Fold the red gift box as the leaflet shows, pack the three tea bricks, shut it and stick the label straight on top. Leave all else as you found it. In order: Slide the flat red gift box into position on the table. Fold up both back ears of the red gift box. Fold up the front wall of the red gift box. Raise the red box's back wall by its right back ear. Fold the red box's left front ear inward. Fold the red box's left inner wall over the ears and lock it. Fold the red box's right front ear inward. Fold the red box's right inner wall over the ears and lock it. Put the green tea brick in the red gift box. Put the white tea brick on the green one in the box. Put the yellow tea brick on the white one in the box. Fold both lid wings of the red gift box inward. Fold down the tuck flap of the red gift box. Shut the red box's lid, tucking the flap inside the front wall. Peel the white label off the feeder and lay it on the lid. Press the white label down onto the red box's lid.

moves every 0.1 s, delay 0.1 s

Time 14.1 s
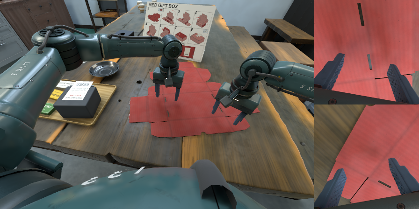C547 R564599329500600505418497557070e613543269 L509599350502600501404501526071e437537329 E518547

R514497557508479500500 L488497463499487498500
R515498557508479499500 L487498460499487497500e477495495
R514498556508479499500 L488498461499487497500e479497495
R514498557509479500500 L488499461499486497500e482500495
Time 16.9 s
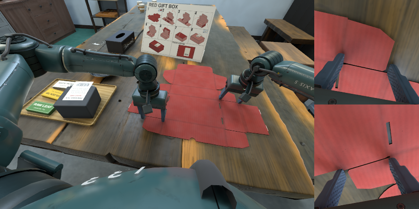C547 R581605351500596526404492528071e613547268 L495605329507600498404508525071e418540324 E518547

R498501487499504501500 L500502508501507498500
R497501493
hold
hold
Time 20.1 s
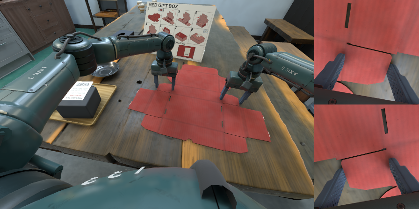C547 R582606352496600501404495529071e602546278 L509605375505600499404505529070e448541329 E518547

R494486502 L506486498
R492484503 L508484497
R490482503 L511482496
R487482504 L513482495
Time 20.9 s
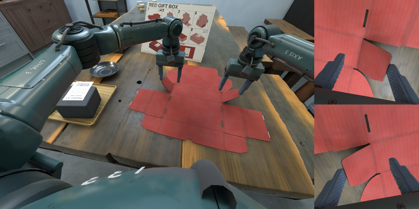C547 R576592354495600502405495529068e598539281 L516591374505600500404505529066e452536329 E518547

R466498510505499517482 L533498489494501484484e502505500
R463510511506499522500 L536509488492501478500
R467522510506499524490 L533521489491501477489
R477532507505500522500 L524531492491500479500
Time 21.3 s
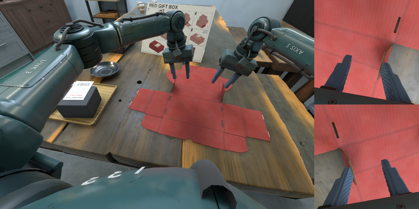C547 R562591358470595510409468527042e599544281 L529588370532595492410533529042e452539330 E518547

R482526507505500520500 L517532494492500482500
R488519503504500514500 L511519495496500486500
R493518502503500508500 L507517497498500492500
R497512501 L504511499
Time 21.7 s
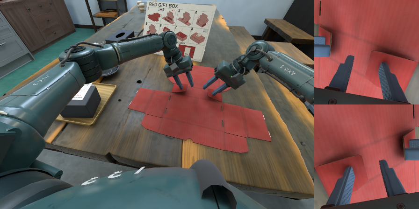C547 R557600360451586515418448525042e600554278 L534599367549586485418551526042e449550329 E518547

R499505500500500501497
hold
hold
R498504501500500500500
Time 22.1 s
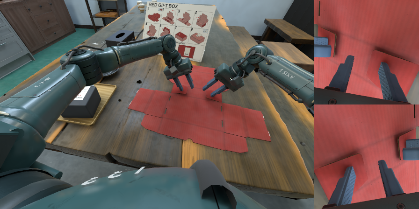C547 R557600360450585515418448525039e600554278 L534599368550586485418552526042e449550329 E518547

hold
hold
R498494492500500501487
R498486483501500503472
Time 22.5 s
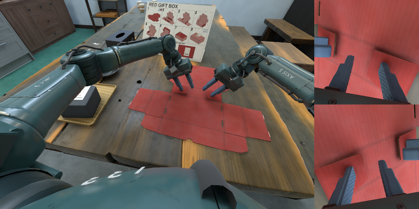C547 R557599359450585515418448525034e601554277 L535599367550586485418552526042e449550329 E518547

R496487479501500504500 L501503500
R492497479501500504475
R489506480501500504500
R490512483501500504500
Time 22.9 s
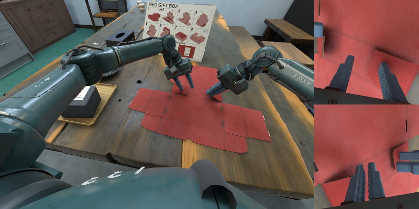C547 R554597350446582517421443524000e609556270 L535599367550586485418552526042e449550329 E518547

R493518490
R496520497
R499517501
R500512501
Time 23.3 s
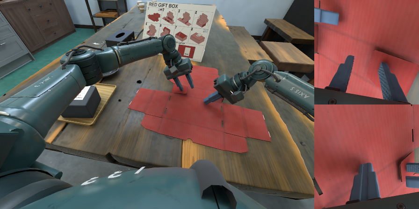C547 R551604347444581518423441524000e610560268 L535599367550586485418552526042e449550329 E518547

R500510501
R500513501
R500516501
R500519500 L498501498500501500506
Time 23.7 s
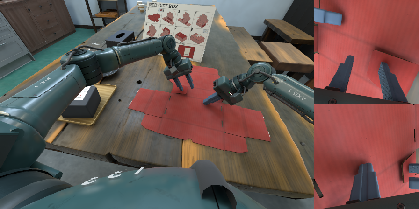C547 R552605348443580518423440523000e610561268 L535600368550586486418552526042e449550329 E518547

L484491487503505503500
L468481475507511506511e461481500
R501519500498500498500 L466480469510517507500
L474487467511522508504
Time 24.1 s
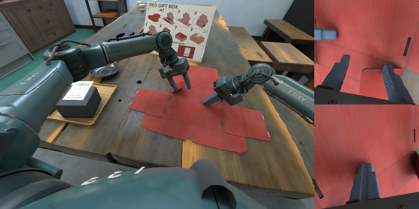C547 R552605348442580518424440523000e610561268 L525593359542590488420543542054e437545329 E518547

L484494469511525508500
L490498471511526507504
L492500472511526507500
L493500474511525506504e499490500
